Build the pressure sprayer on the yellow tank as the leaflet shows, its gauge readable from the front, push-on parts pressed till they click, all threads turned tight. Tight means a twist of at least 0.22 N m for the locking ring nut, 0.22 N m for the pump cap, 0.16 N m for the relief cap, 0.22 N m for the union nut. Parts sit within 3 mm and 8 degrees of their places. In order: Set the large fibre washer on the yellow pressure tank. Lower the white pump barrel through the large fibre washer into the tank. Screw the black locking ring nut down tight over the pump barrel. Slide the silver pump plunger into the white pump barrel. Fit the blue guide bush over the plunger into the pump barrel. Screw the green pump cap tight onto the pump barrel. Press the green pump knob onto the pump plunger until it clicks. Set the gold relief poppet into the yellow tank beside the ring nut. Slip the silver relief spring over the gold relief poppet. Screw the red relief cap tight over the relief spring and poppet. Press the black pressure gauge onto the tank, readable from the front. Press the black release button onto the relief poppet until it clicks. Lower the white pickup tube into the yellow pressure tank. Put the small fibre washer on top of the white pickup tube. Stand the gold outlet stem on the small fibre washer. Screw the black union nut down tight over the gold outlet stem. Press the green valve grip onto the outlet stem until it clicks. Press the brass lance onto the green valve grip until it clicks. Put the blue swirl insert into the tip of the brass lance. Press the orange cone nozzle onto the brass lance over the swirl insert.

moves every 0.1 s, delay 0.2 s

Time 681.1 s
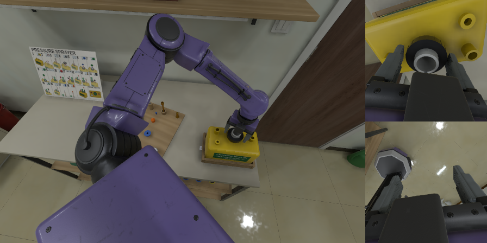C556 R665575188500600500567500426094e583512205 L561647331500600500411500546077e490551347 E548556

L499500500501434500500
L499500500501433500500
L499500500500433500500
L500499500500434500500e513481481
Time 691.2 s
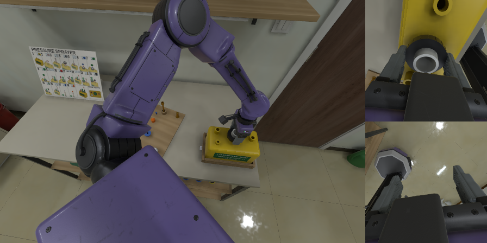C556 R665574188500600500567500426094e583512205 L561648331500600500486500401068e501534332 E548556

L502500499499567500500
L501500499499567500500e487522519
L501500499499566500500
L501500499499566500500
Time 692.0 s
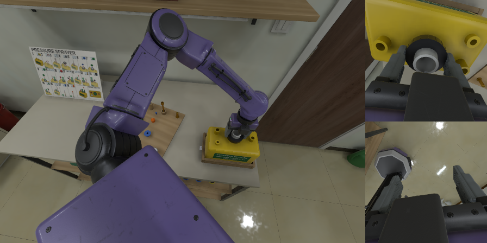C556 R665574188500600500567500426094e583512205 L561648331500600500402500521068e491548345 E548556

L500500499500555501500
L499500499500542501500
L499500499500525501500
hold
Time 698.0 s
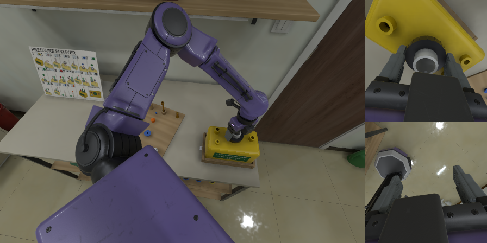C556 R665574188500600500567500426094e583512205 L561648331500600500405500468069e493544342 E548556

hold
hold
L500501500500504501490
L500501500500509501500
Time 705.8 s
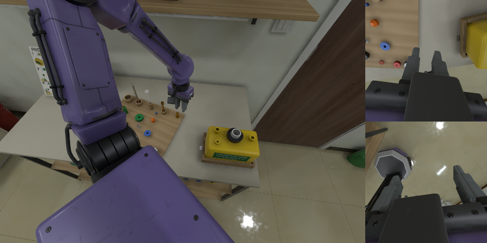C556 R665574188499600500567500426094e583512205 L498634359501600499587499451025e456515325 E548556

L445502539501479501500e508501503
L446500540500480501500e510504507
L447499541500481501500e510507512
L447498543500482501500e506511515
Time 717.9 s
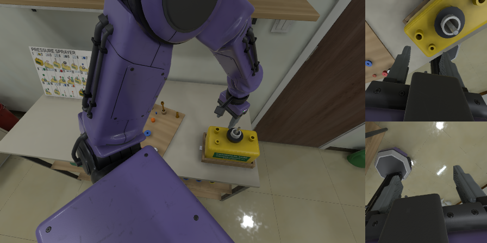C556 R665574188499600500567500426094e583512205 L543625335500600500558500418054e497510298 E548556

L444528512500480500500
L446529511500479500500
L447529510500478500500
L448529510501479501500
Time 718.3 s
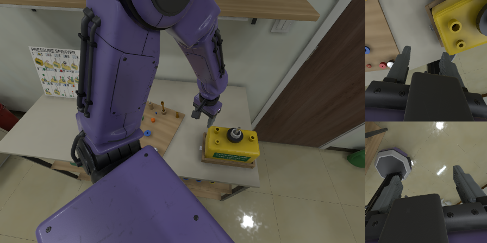C556 R665574188500600500567500426094e583512205 L522633340500600499574500433054e492509303 E548556

L448529510501478501500
L448529510501478501500
L447528511500478500500
L446528511500479500500
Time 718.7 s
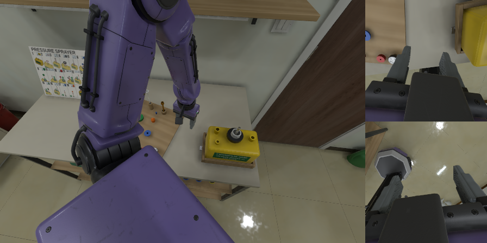C556 R665574188500600500567500426094e583512205 L504644344500600499589500455054e489512313 E548556

L445528511501480500500
L444529511501481501500
L445529512501482501500
L446530511500483500500
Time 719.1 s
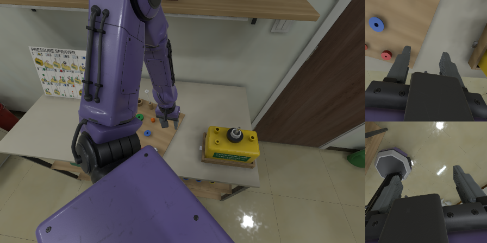C556 R665574188499600500567500426094e583512205 L484654347500600499598500480054e480518327 E548556

L447531511500485500500
L453532510500487500500
L462531508501489501500
L474529506501492501500
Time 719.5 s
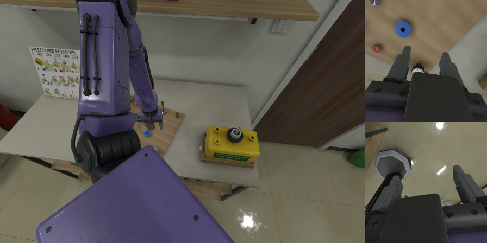C556 R665574188499600500567500426094e583512205 L465665351501600499600499502054e465527338 E548556

L485525503501494501500
L493518501500496500500
hold
L499503501
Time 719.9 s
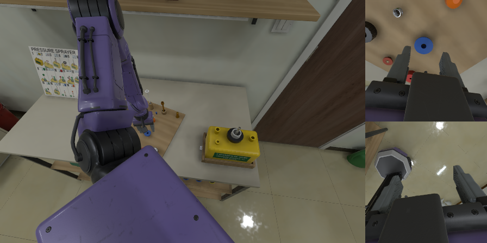C556 R665574188500600500567500426094e583512205 L454676354500600500599500513054e456537345 E548556

hold
hold
hold
L501505500
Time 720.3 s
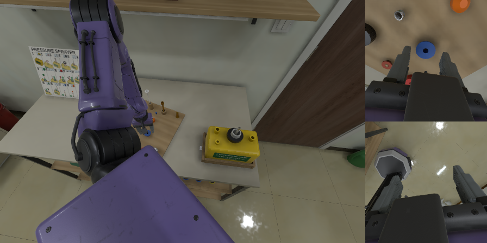C556 R665574188500600500567500426094e583512205 L453678354500600500599500515054e455539346 E548556

L500510500
L500513499
L499511500
L500507500
hold
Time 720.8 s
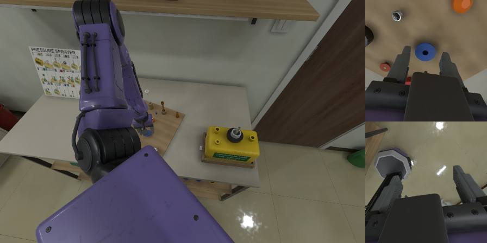C556 R665574188500600500567500426094e583512205 L453681354500600499599500515054e454542347 E548556

hold
hold
L500500500501500500478
hold
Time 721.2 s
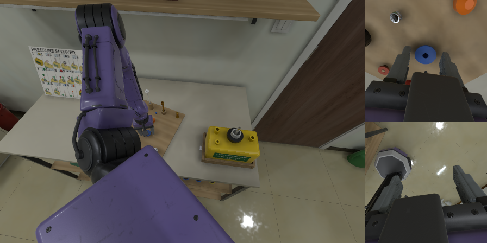C556 R665574188500600500567500426094e583512205 L453683354500600500599500515054e454544348 E548556

hold
hold
L501494500
L502484499499502500500
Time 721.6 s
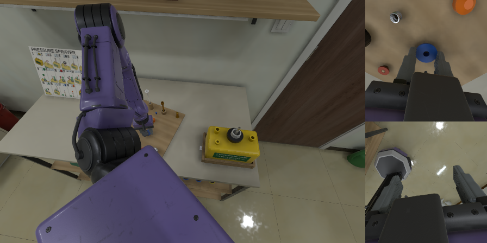C556 R665574188500600500567500426094e583512205 L453683354500600500599500515035e454544348 E548556

L510472498499505500500
L522463497499508500500
L534459494500510500500
L544460493500512500500
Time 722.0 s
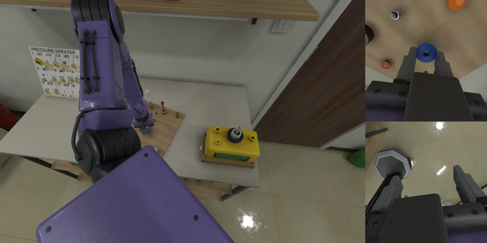C556 R665574188500600499567500426094e583512205 L455676353500600500599500511035e455539346 E548556

L549462491500514500500
L551464491499515500500
L551464490499516500500
L550464490500517500500
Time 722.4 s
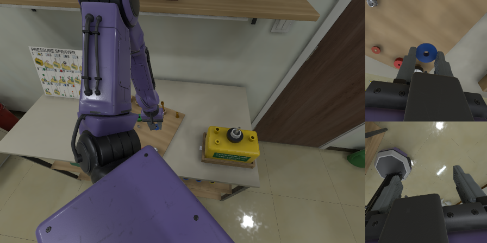C556 R665574188500600499567500426094e583512205 L471662351500600500600500496035e468526337 E548556

L550463490500518500500
L549462490500520500500
L549461490499521500500
L549461489499521499500
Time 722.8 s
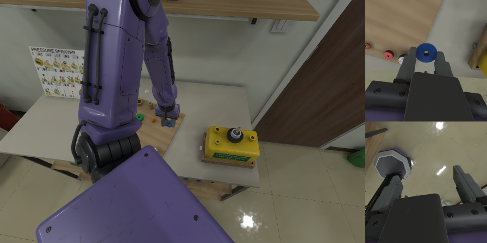C556 R665574188500600499567500426094e583512205 L489649347499600500597501475035e482515323 E548556

L549461489499521499500
L549462489499521499500
L550463489500522499500
L552464489500521499500
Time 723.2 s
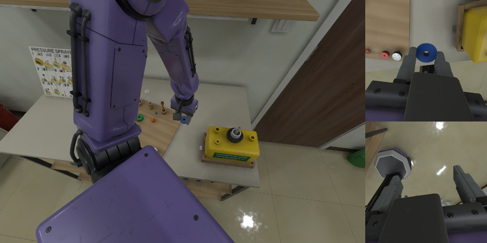C556 R665574188500600499567500426094e583512205 L506635343499600500587501451035e487508307 E548556

L553465489500520500500
L554467488499519500500
L556470488499518500500
L557473487499516499500e513503492
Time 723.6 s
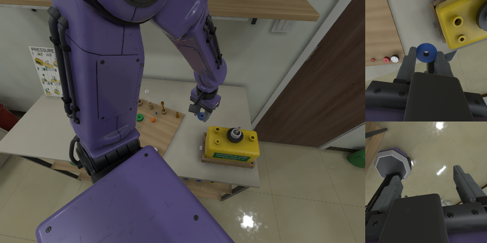C556 R665574188500600499567500426094e583512205 L524622339499600500572501431035e487506297 E548556

L558477487500515499500
L558482486500514499500
L554490487500512499500
L546499489499509499500
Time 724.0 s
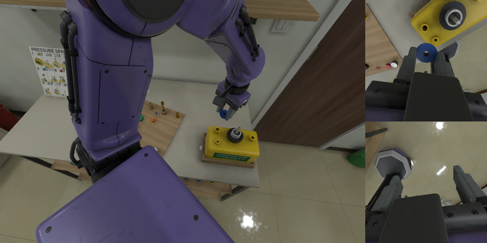C556 R665574188500600499567500426094e583512205 L544613334499600500557501418035e492506293 E548556

L533508492499507499500
L520515496500506499500e513510514
L510515498e506507514
hold
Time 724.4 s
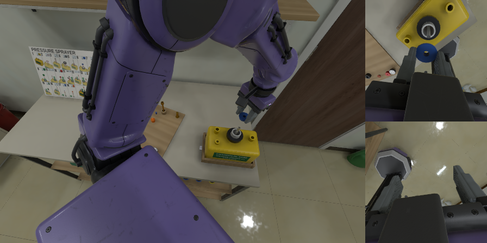C556 R665574188500600500567500426094e583512205 L559613330499600499547500412035e499511294 E548556

hold
L500500500500500500500
hold
hold
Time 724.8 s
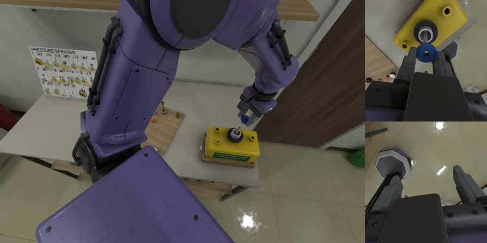C556 R665574188500600499567500426094e583512205 L561616330500600500545500411035e501512298 E548556

L498507500
L496514500
L495522500
L496525500
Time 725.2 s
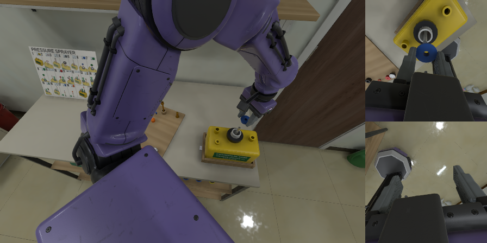C556 R665574188500600500567500426094e583512205 L561617330499600500545500411035e501512298 E548556

L498523500
L499518499
L500510500
hold
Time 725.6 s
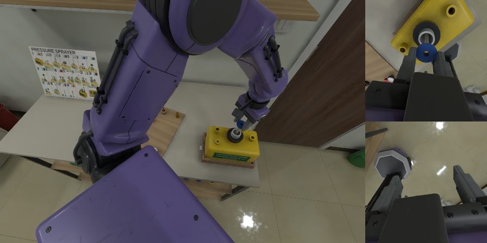C556 R665574188500600500567500426094e583512205 L560626330499600500545500411035e504515300 E548556

L499501500
hold
hold
hold
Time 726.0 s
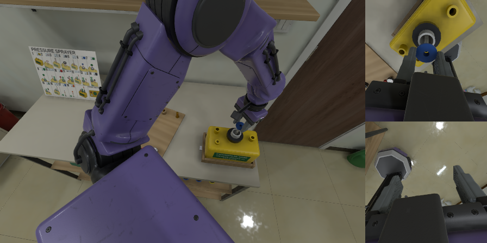C556 R665574188500600500567500426094e583512205 L560627330499600500545500411035e506516300 E548556

L501500500
L501501500
L500503500
L500505500
L500506500
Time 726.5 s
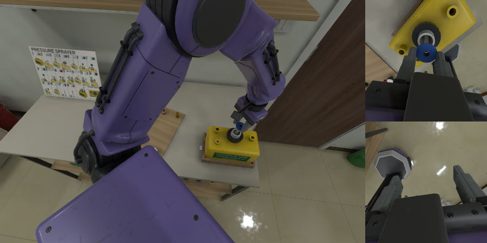C556 R665574188500600500567500426094e583512205 L560628330499600500545500411035e506516300 E548556

L500506500
L500507500
L499507500
L499507500
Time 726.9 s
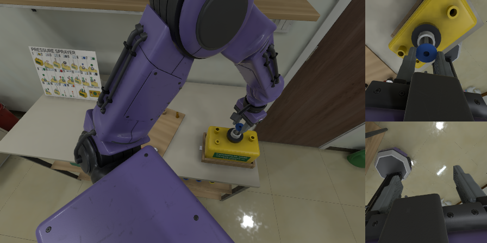C556 R665574188500600500567500426094e583512205 L560630330499600500545500411035e507517301 E548556

L500506500
L500506500
L500506500
L500506500
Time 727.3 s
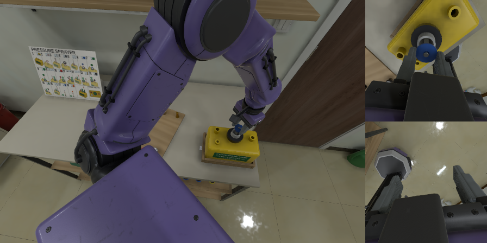C556 R665574188500600500567500426094e583512205 L560632330499600500545500411035e508518302 E548556

L500507500
L500507500
L500506500
L500506500
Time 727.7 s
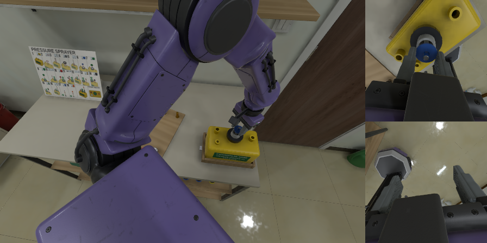C556 R665574188500600500567500426094e583512205 L560635330499600500545500411035e509519302 E548556

L500506500
L499507500
L499506500
L499506500
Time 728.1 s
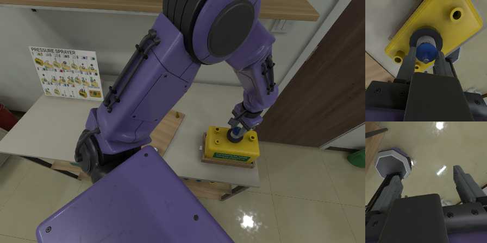C556 R665574188500600500567500426094e583512205 L560637330499600500545500411035e510520303 E548556

L500506500
L500507500
L500506500
L500504500
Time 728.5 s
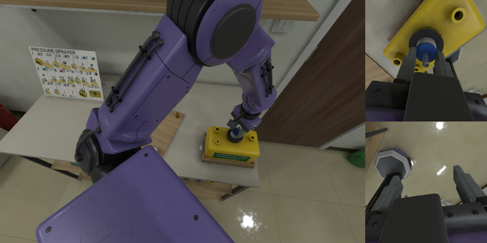C556 R665574188500600500567500426094e583512205 L560639330499600500545500411035e511521303 E548556

L500500500
hold
hold
hold
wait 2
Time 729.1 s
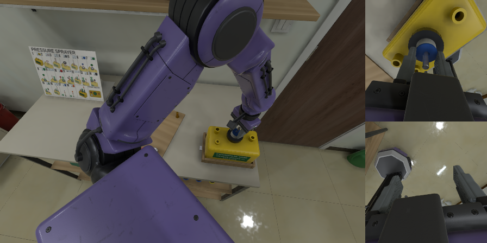C556 R665574188500600500567500426094e583512205 L560640330499600500545500411035e512522304 E548556

L500500500500500500529
hold
hold
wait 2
L499494500
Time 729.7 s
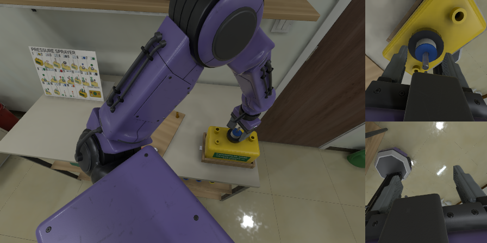C556 R665574188500600500567500426094e583512205 L560640330499600500545500411064e511522304 E548556

L499486500
L500476500
L500469500
L495466502500499500500
L486468505500496500500
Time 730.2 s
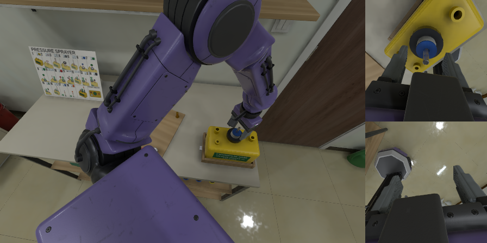C556 R665574188500600499567500426094e583512205 L560636330500600500545500411064e509520302 E548556

L471476511500492500500
L456487517500490500500
L444499522499488500500
L440508524499486500500
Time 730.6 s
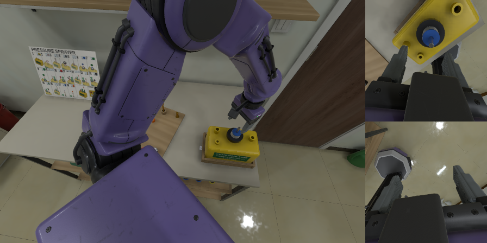C556 R665574188499600500567500426094e583512205 L556625332500600500548500413064e502513300 E548556

L439514524500485501500
L440517524500484501500
L441520524500482501500
L442522524500481500500
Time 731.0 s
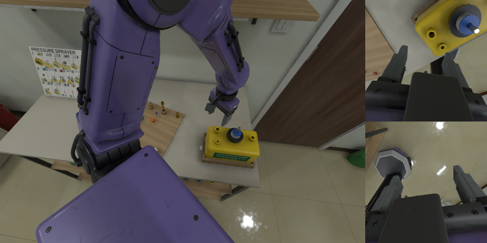C556 R665574188500600500567500426094e583512205 L536626340500600499562499422064e492509303 E548556

L442525524501479500500
L443527524501479501500
L443528524501478501500
L444528524500477501500
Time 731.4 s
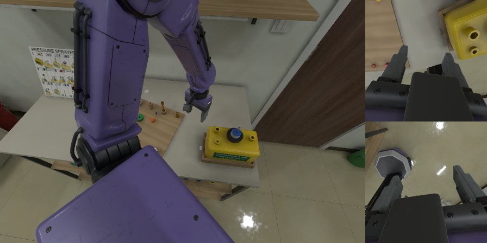C556 R665574188499600500567500426094e583512205 L515634348501600499578499438064e486510310 E548556

L444528524500477501500
L444528524501477501500
L443527525501478501500
L443526525501478500500
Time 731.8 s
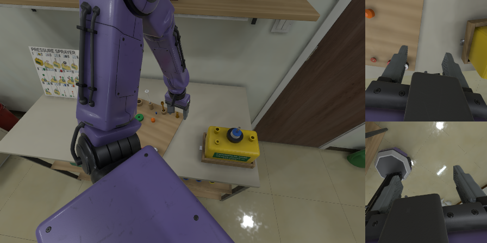C556 R665574188499600500567500426094e583512205 L495644357500600499592499462064e481514321 E548556

L442525525501479500500
L442525525501480501500
L442524525501482501500
L442525525500483501500
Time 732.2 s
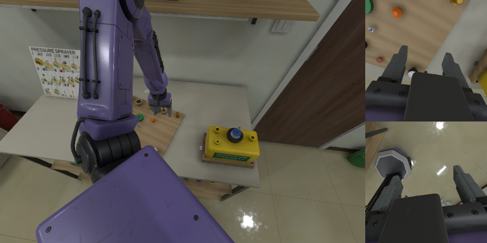C556 R665574188500600500567500426094e583512205 L475653365501600499599499488064e472521332 E548556

L443526525500484500500
L444528524501485501500
L451530520501488501500
L461530516501490501500
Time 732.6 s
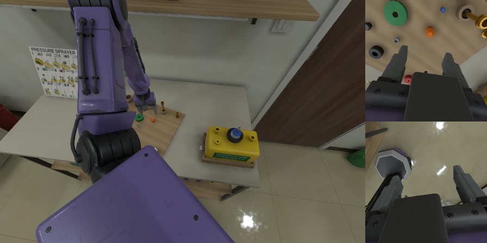C556 R665574188499600500567500426094e583512205 L454662374500600499600500509064e460530341 E548556

L473528512501492500500
L484524508501494500500
L493517504501496500500
L498509502
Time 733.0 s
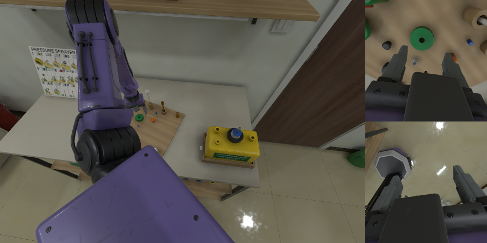C556 R665574188500600500567500426094e583512205 L439673380500600499597500523064e451542346 E548556

hold
hold
L500501500
L500507500
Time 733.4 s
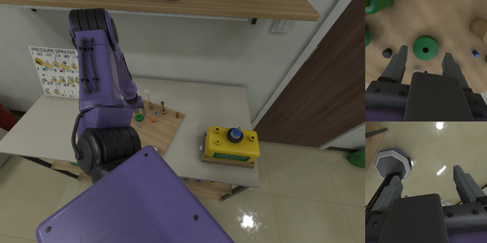C556 R665574188500600500567500426094e583512205 L437677381500600500596500526064e449546348 E548556

L499514501
L499518501
L499517501
L500511500
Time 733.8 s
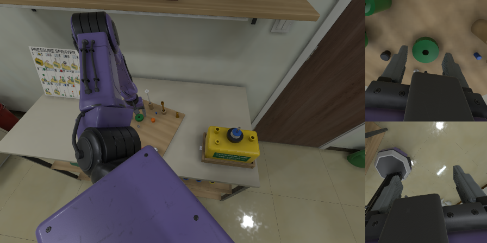C556 R665574188500600500567500426094e583512205 L437680381500600500596500526064e448548349 E548556

hold
L500501500
hold
hold
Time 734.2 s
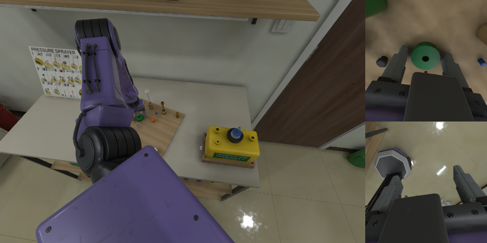C556 R665574188500600499567500426094e583512205 L437684381500600500596500526064e448552350 E548556

L500500500500500500479
hold
hold
hold
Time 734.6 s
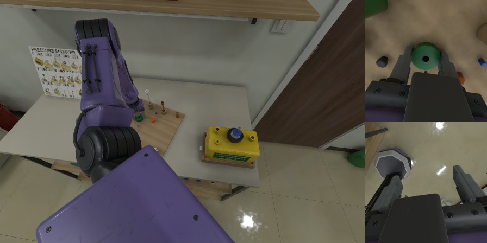C556 R665574188500600499567500426094e583512205 L437684381500600500596500526049e448552350 E548556

L500498500
L502488499
L506477498500499500500
L518465493500498500500
L530459487
L542458482500497500500
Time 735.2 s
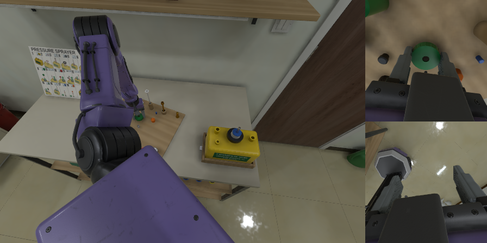C556 R665574188500600499567500426094e583512204 L438681381500600500596500526049e449549349 E548556

L548461480499496500500
L552465478499496500500
L553467478499496500500
L554468477500496500500
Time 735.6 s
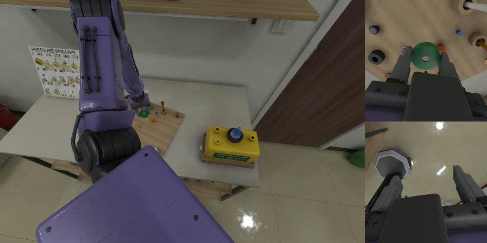C556 R665574188500600499567500426094e583512205 L451666376500600501595500530049e459534343 E548556

L554467477500495500500
L554467477499495500500
L554467478499495500500
L554467478499495499500
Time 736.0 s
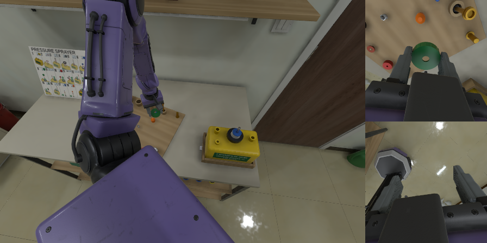C556 R665574188500600499567500426094e583512205 L470655368500600501594500535049e474523334 E548556

L555467478500495499500
L555468478500494499500
L555468478499494500500
L555469477499494500500
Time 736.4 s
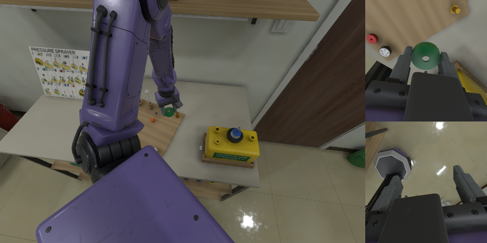C556 R665574188500600499567500426094e583512205 L488643360500600501591500541049e487514319 E548556

L556469478499494499500
L556470477499495499500
L557471477499495499500e508496465
L558472477500495499500e499495476
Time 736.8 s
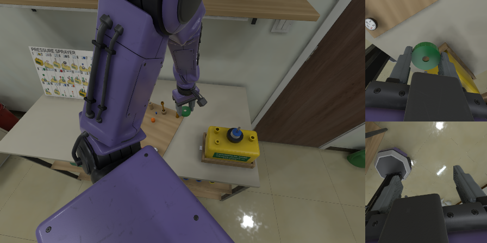C556 R665574188500600499567500426094e583512205 L508632352499600501588500548049e496511301 E548556

L558474477500495500500e493494487
L559475477500496499500e492496496
L560477477499496499500e495498503
L561480476499497499500e499501509
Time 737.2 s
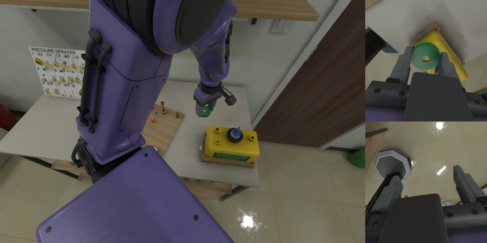C556 R665574188500600499567500426094e583512205 L528622344499600501585500553049e498509291 E548556

L559485476499497499500e505504513
L552494479500497499500e510507513
L542503483e513510514
L528511489500498499500e514510511
